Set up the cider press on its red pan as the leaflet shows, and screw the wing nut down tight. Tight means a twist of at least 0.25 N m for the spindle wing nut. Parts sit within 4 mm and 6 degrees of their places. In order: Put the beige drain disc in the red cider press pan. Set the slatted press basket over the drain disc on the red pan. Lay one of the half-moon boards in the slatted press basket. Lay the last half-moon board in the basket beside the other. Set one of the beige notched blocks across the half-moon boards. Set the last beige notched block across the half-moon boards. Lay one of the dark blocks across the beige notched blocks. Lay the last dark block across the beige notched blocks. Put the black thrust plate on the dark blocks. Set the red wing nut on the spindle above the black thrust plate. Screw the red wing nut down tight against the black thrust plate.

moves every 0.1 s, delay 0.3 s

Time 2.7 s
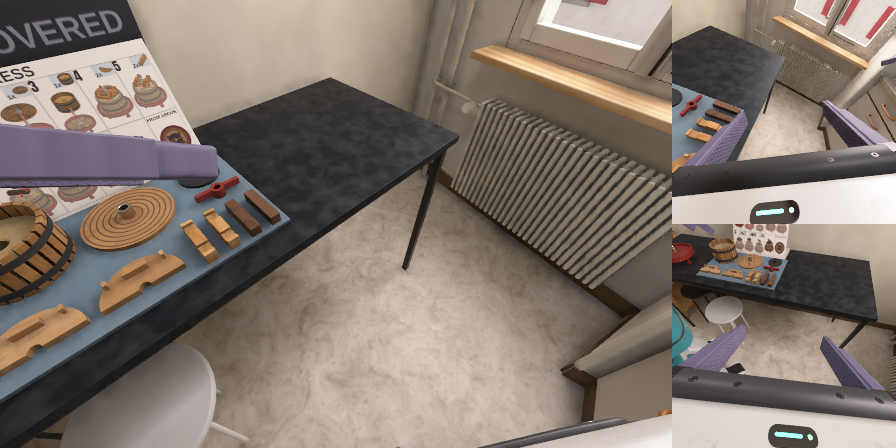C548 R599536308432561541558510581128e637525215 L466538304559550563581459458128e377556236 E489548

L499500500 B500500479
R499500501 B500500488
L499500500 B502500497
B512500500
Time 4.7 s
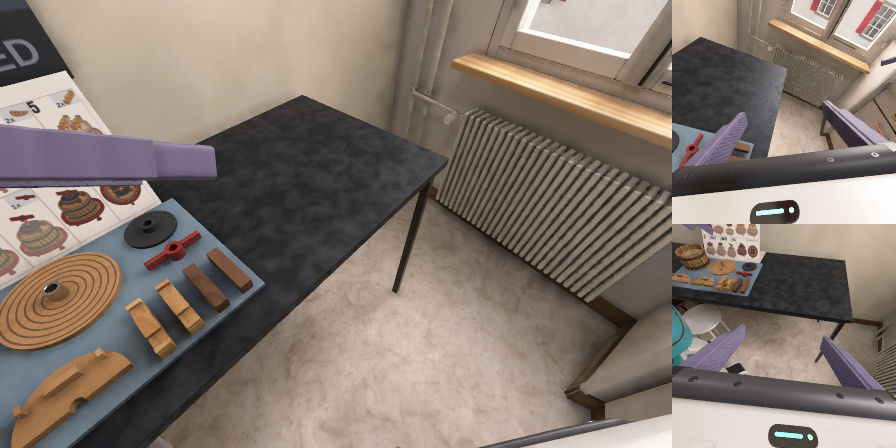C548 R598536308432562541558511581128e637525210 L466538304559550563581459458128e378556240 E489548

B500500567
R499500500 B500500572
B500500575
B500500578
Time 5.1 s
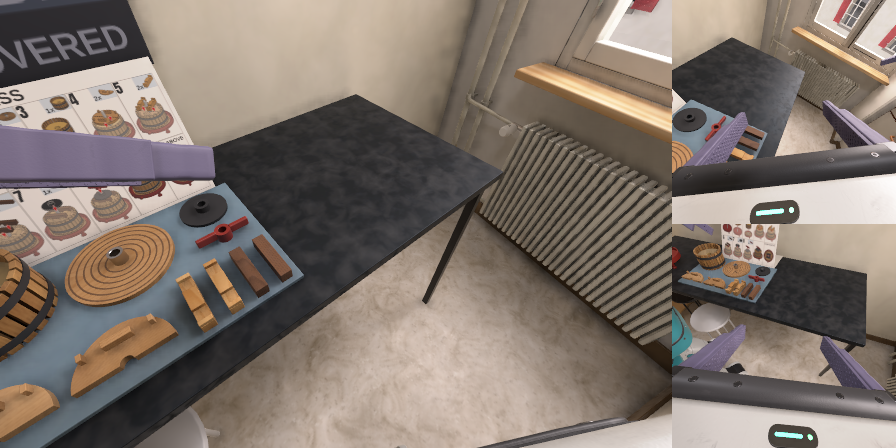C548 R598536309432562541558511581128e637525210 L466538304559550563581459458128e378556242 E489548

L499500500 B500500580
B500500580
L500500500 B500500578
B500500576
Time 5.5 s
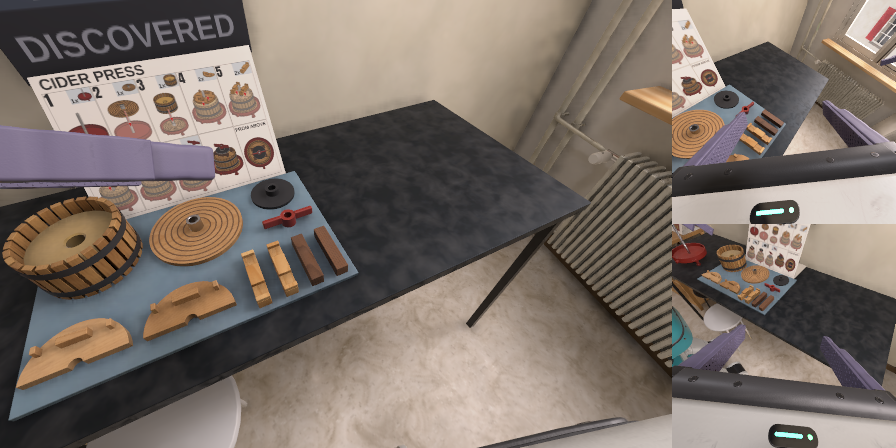C548 R598536309432562540558511581128e637525209 L466538304559550563581459458128e378556242 E489548

B500500572
B500500567
B500500561
B500500554
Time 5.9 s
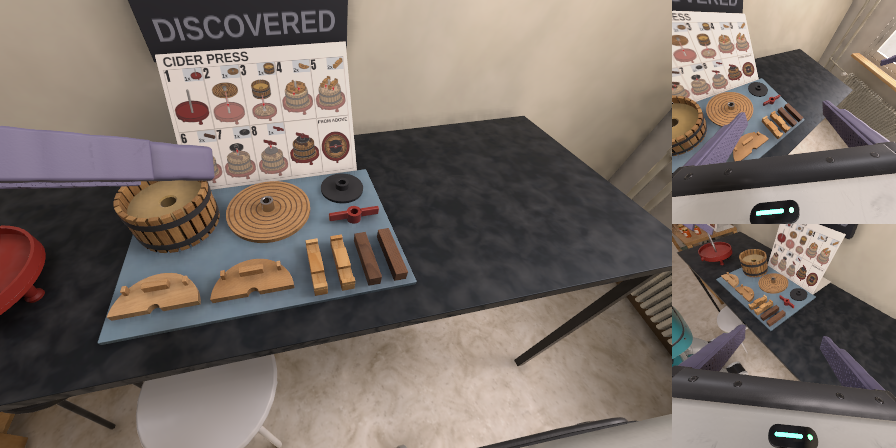C548 R598536309432562540558511581128e638525213 L465538304559550563581459458128e377556238 E489548

B500500547
R501500500 B500500538
L501500500 B500500529
R501500499 B500500519
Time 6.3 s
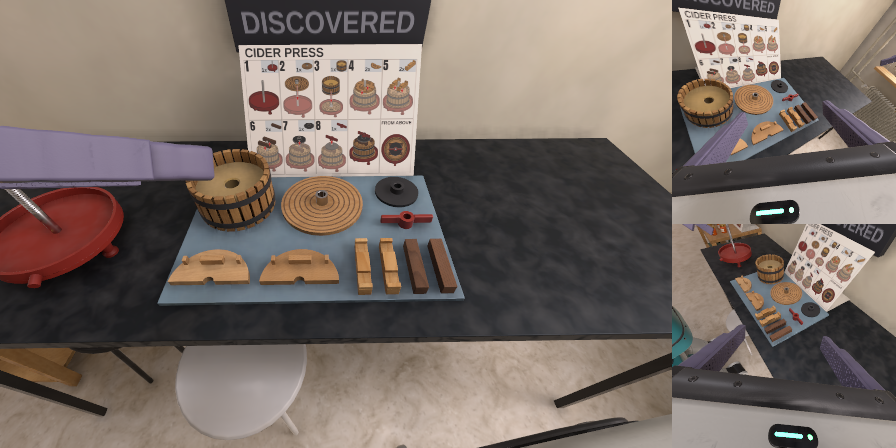C548 R598536309432562540558511581128e638525211 L466538304559550563581459458128e378556240 E489548

B500500509
L501500501
hold
L500500500
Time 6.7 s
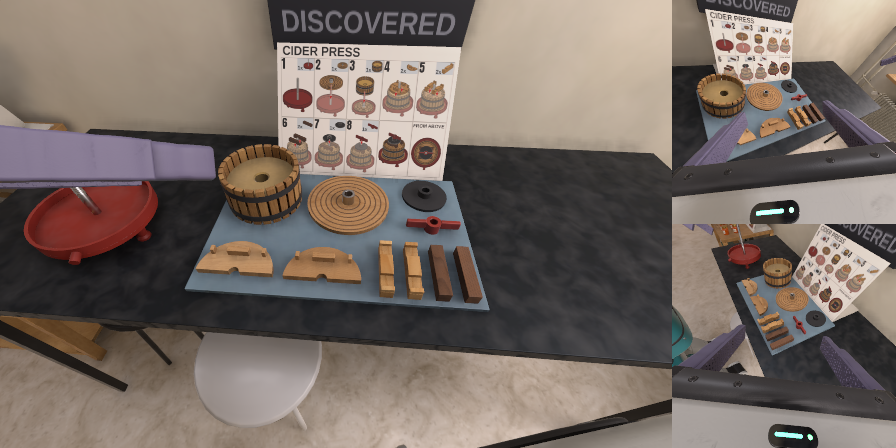C548 R598536309433562541558511581128e638525213 L466538304559550563581459458128e377556238 E489548

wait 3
E504500
E523498
E552496
E576493
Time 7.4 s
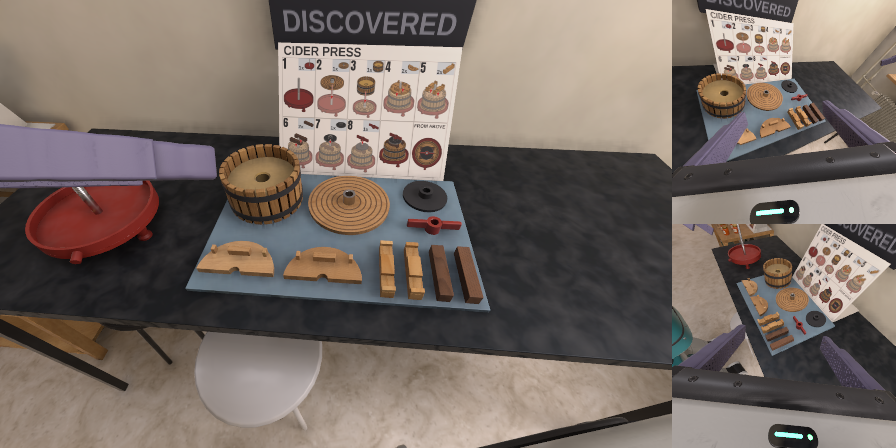C548 R598536308432562541558511581128e637525213 L466538304559550563581459458128e377556239 E489548

E582493
E565494
hold
hold
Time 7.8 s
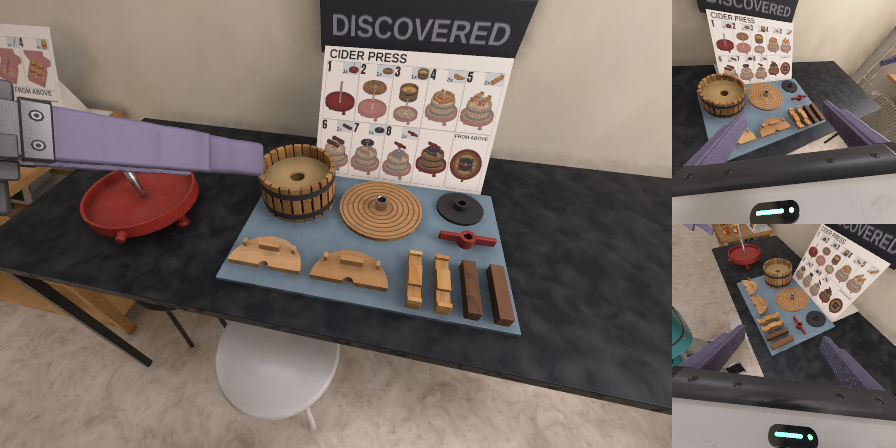C547 R610536291441562552571510569128e632525190 L479538309569550552572459445128e381556260 E499547

hold
hold
hold
hold
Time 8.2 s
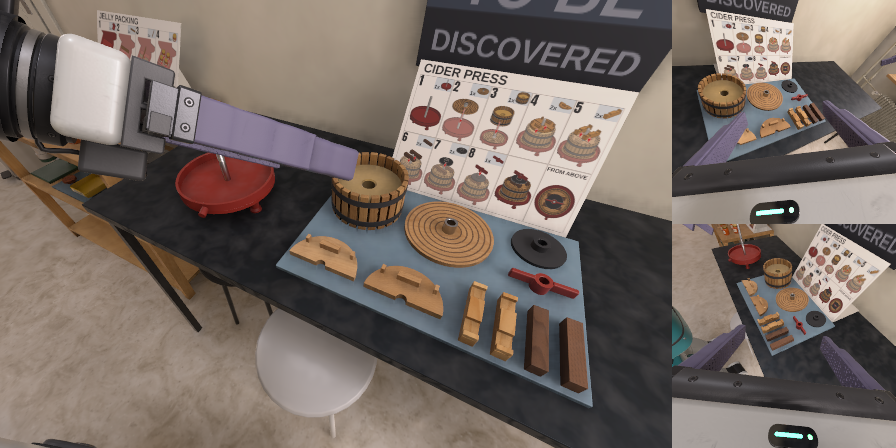C546 R621536266453562564585510552128e620525162 L497538313579550536558459430128e390557287 E512546

hold
L508507504495501498460
L518515509490502497460
L528524516486503497460
L535530520484504498500
L539535522485504500500
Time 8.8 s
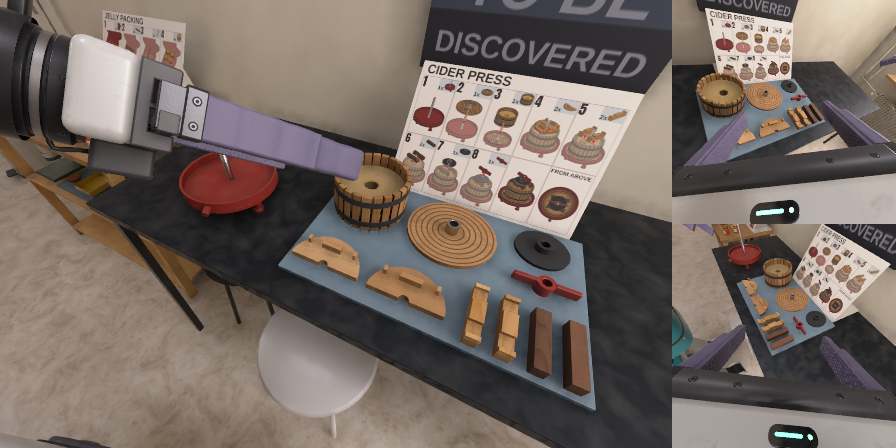C546 R621536265454562564585510552128e620525162 L499539314580550534557456431128e391558288 E512546

L541537524488503503460
L541538526492502506468
L540539526496502509500
L539538527501502510500
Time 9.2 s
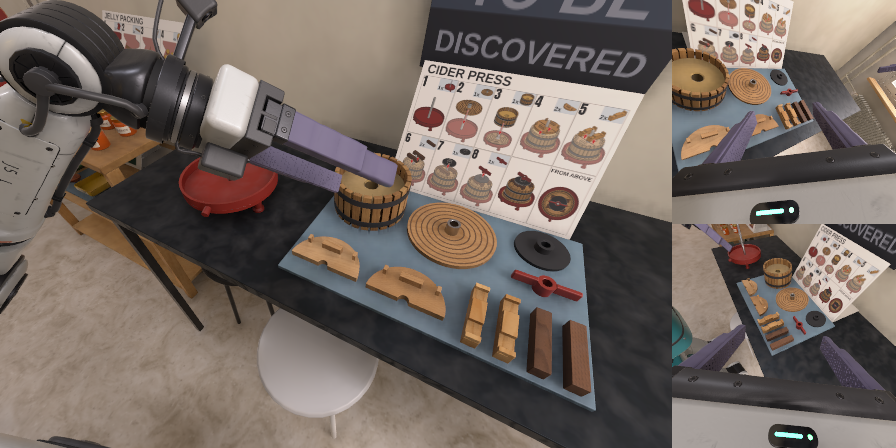C546 R621536265454562564585510552128e620525162 L513552322583554517552440439088e404566294 E512546

L539538528506502511500
L539538529510502511500
L539537530513503511500
L539537531517504511500
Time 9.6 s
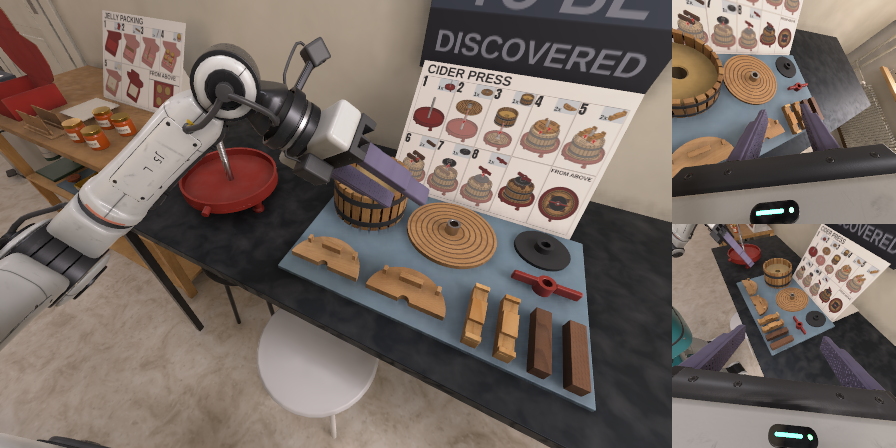C546 R621536265454562564585510551128e620525162 L530569333576564508556441442056e422567303 E512546

L539536532520504511500
L538534531522505510500
L536531529522506508500
L528524524518506506500
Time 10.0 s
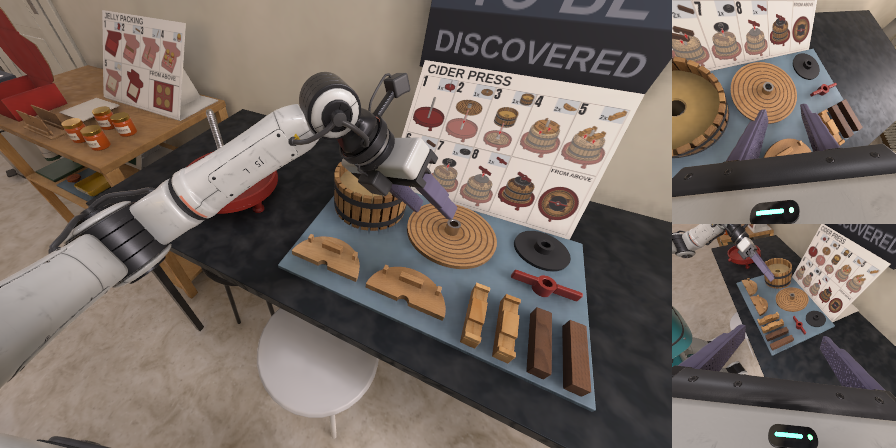C546 R621536265454562564585510551128e620525162 L547586346565575517561463430056e440565308 E512546

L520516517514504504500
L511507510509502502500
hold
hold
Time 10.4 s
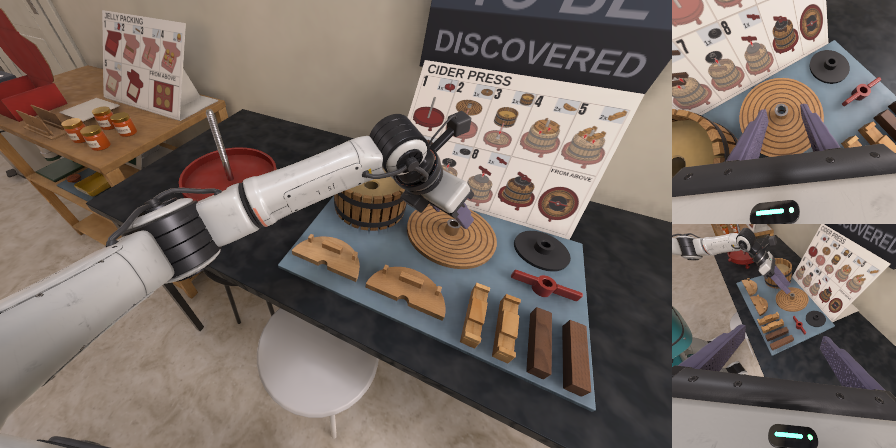C546 R621536265454562564585510551128e620525162 L562600359556576533557493418056e456563308 E512546

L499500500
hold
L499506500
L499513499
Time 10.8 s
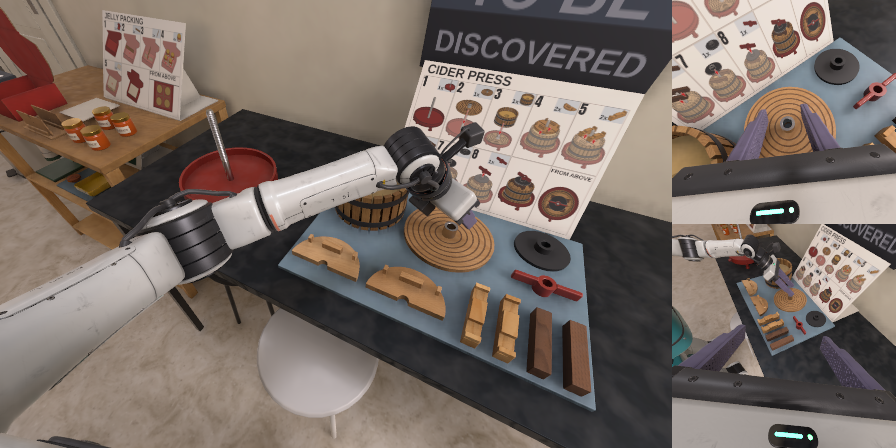C546 R621536265454562564585510552128e620525162 L565602361555574538556500417056e459563307 E512546

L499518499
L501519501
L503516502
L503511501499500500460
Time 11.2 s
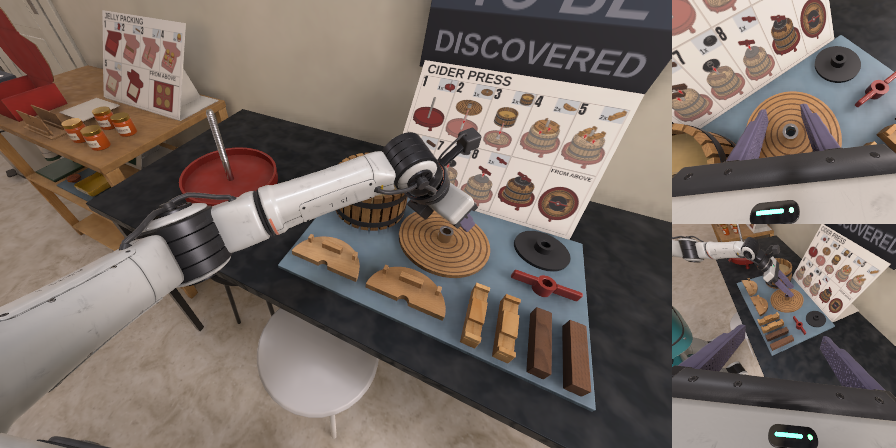C546 R621536265454562564585511552128e620525162 L565605361555574538556500417056e458564307 E512546

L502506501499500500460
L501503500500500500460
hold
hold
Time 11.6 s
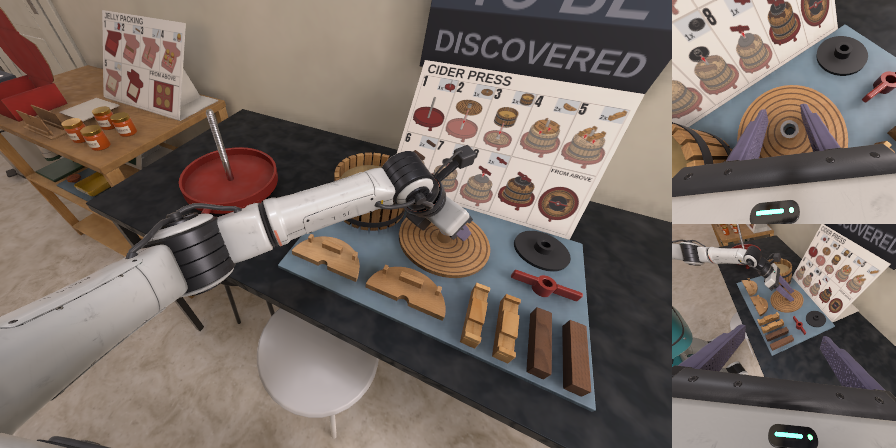C546 R621536265454562564585510552128e620525162 L565611361555574537556500417056e460567305 E512546

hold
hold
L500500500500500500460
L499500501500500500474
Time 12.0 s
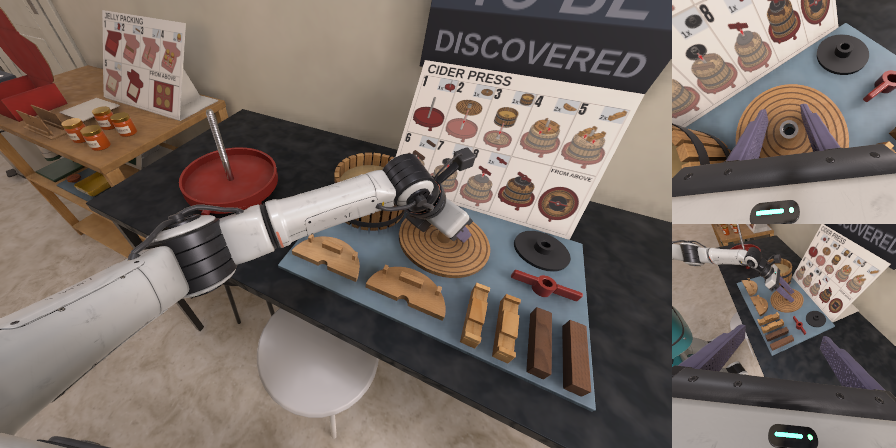C546 R621536265454562564585511552128e620525162 L566612361555574537556500417056e460567305 E512546

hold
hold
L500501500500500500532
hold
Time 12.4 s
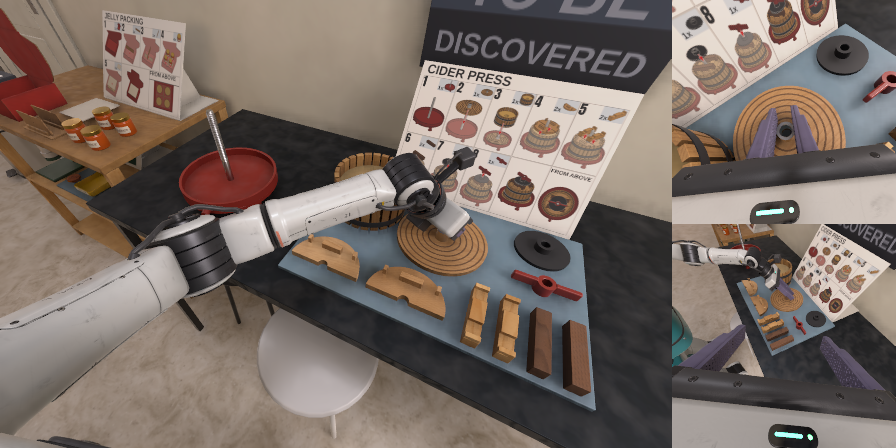C546 R621536265454562564585511552128e620525162 L566612361556574537556500417024e460567305 E512546

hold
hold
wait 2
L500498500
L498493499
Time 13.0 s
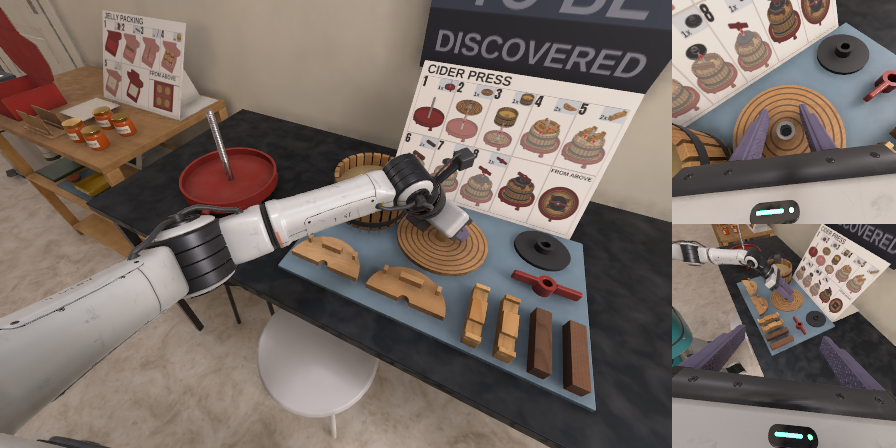C546 R621536265454562564585511552128e620525162 L566612361555574537556500417056e460567305 E512546

L495486497
L493479496
L492476495
L494480495
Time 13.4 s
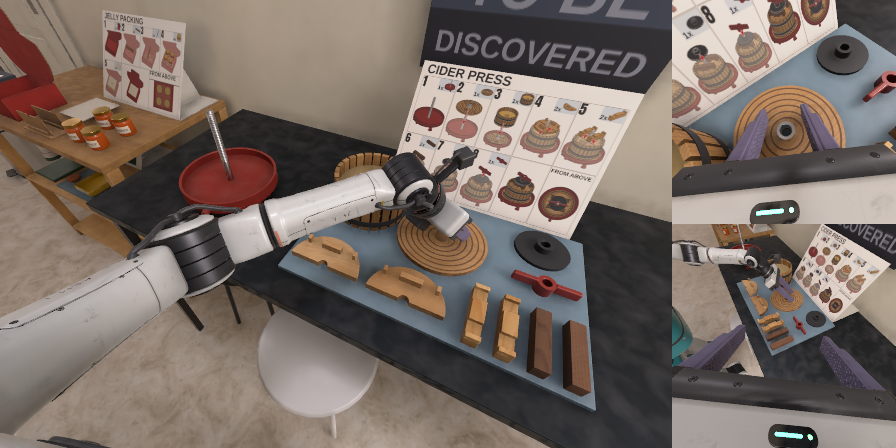C546 R621536265454562564585511552128e620525162 L565611361556574537556500417056e459567305 E512546

L495486497
hold
hold
hold
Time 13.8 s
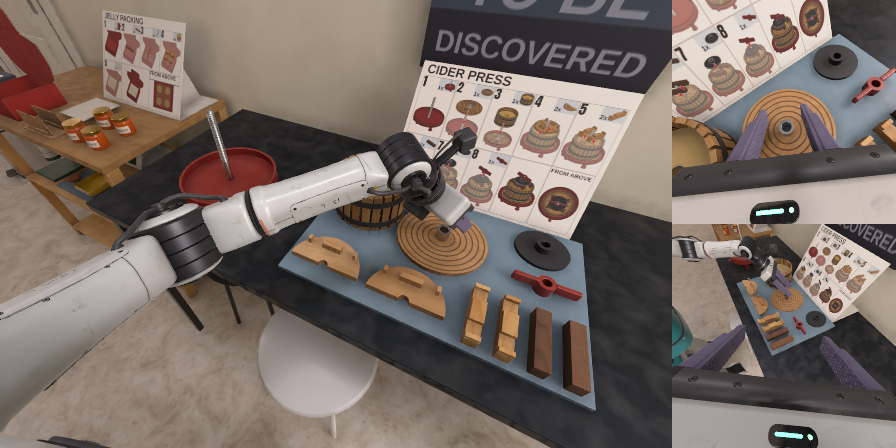C546 R621536265454562564585511552128e620525162 L562602359556574537556500417056e456564307 E512546

L501500500
L499498499
L493492495
L489494493
L493513496
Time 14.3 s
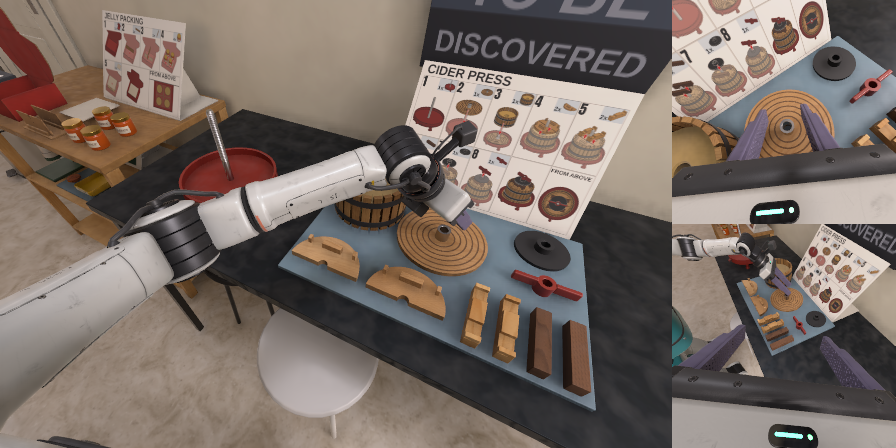C546 R621536265454562564585510552128e620525162 L562600359556574537556500417056e455563308 E512546

L499530499
L503530502
L505520503
L505513503
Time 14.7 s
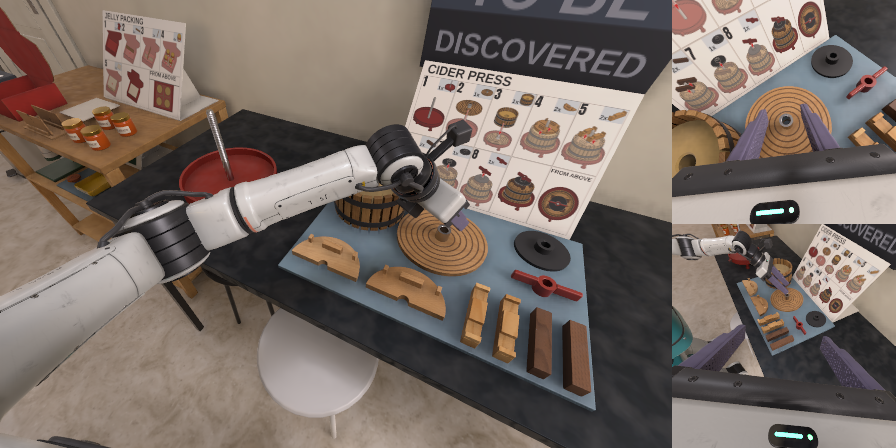C546 R621536265454562564585510552128e620525162 L559600357556574537556500417056e452565308 E512546

L504510502500501500460
L502506501500501500460
L500503501500500500460
L500500500500500500460
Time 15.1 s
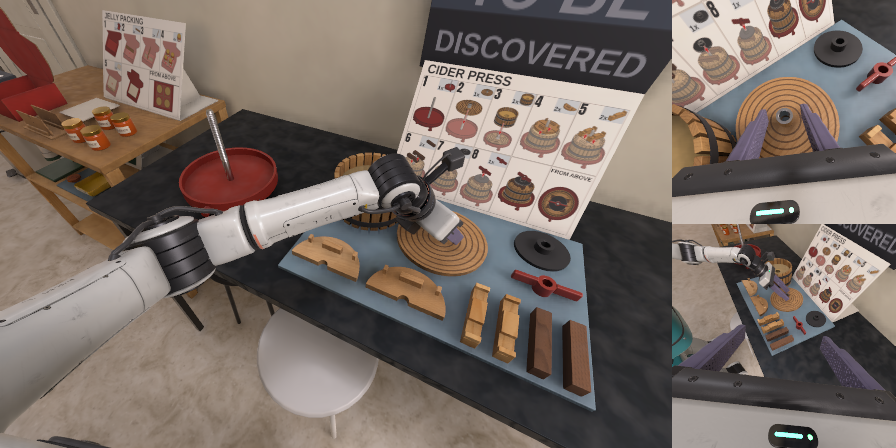C546 R621536265454562564585510552128e620525162 L560611358556574537556500417056e453568306 E512546

L500500500500500500490
L500500500500500500490
L500500500500500500490
hold
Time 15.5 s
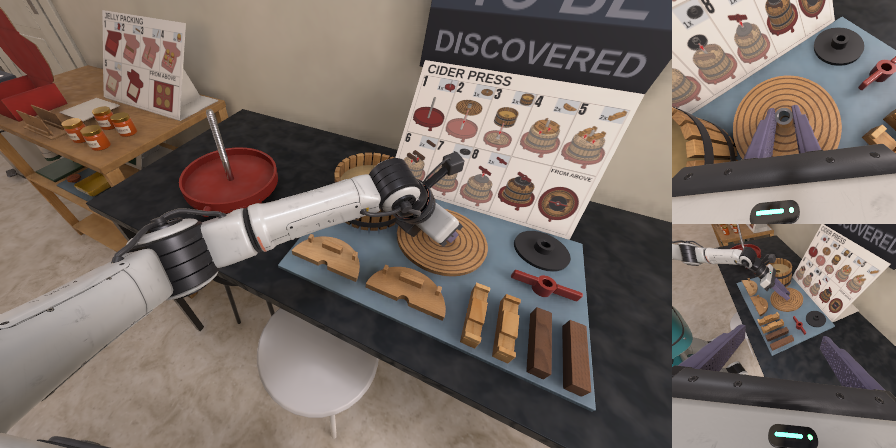C546 R621536265454562564585511552128e620525162 L561612358556574537555500416027e454569305 E512546

hold
L501489498
L503476497
L506460496
L507451494
L504446494
L497447496500499500500
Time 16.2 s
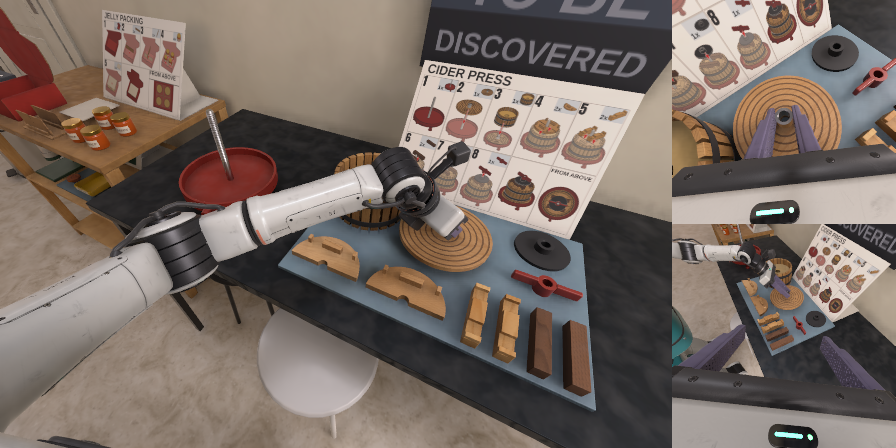C546 R621536265454562564585511552128e620525162 L562606357556575537555500417027e454567306 E512546

L483453501500495500500e492485506
L468461505500491500500e482489506
L457471509500488499500
L450478512500487500500
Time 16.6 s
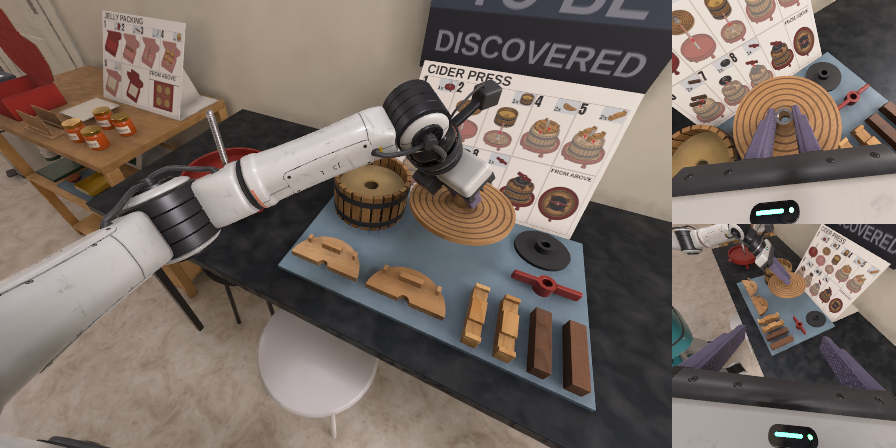C546 R621536265454562564585511552128e620525162 L562583355555574538556500417027e456557310 E512546

L447485513500487500500
L446488513500486500500
L446490514500486500500
L446490514500486501500
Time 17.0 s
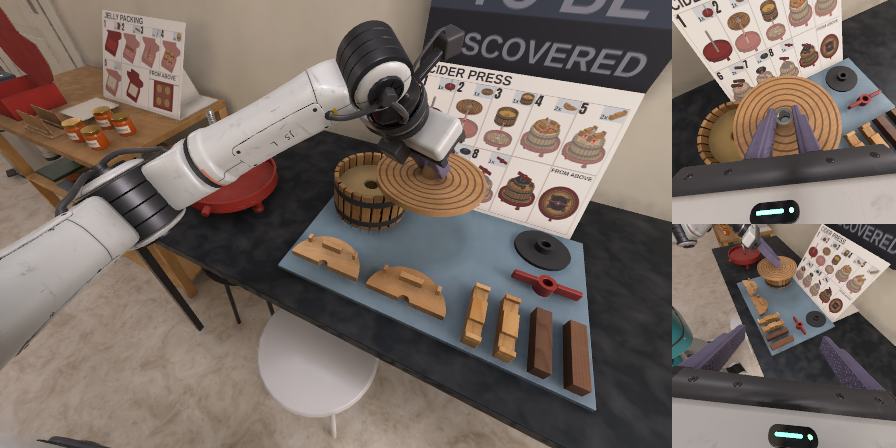C546 R621536265454561564585511552128e620525162 L542570359548574547570500429027e446553312 E512546

L445490513499486501500
L445489513499486500500
L445489514500486500500
L445490513500486501500
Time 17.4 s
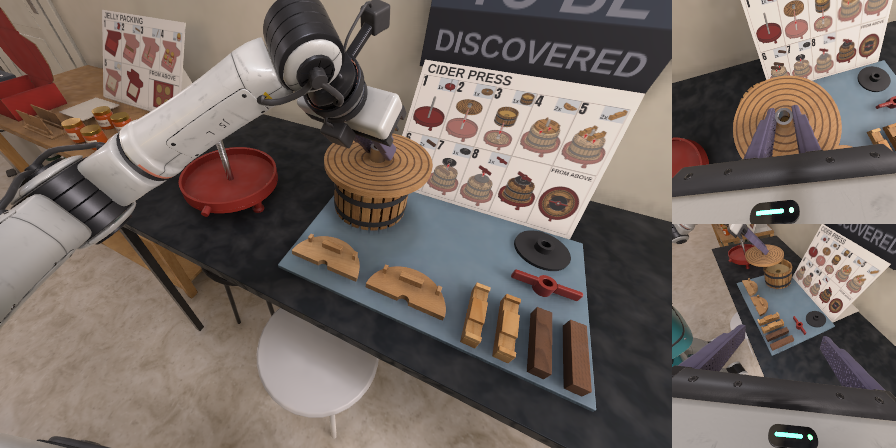C546 R621536265454561564585511552128e620525162 L519566364537574556583500445027e431552311 E512546

L446489512500486500500
L446488512500486500500
L446489512500488501500
L449489511500490500500
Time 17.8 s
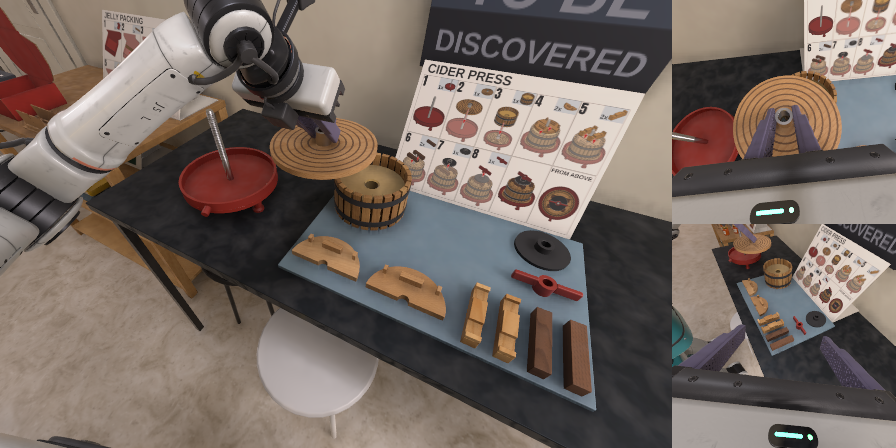C546 R621536265454561564585511552128e620525162 L495561369525574562593500463027e418550308 E512546

L459491509500494500500
L471493506
L485497503
L496499501
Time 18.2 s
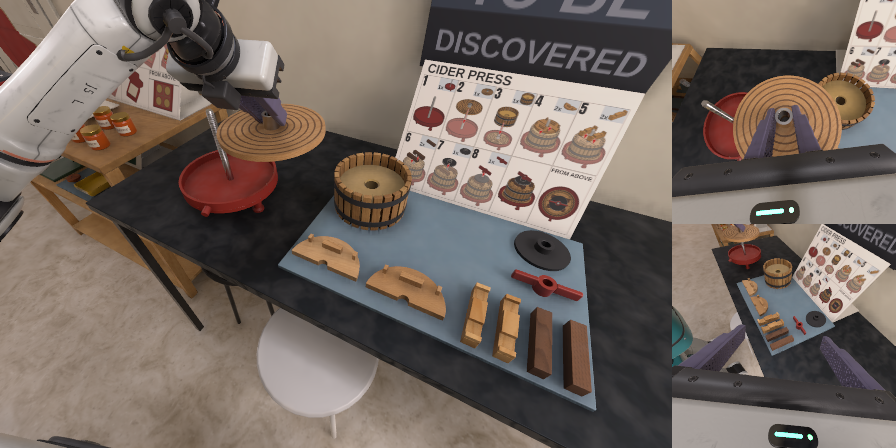C546 R621536265454562564585511552128e620525162 L472556374515574565598499479027e406547303 E512546

hold
L501499500
hold
hold
